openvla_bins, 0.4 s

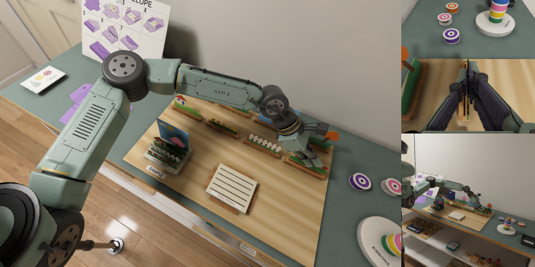R 340 83 566, 65 67 36, -48 73 -49, 1. Base. Camera 583, 6 -53 -84

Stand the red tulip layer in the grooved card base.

70 142 109 129 125 129 1 128 128 128
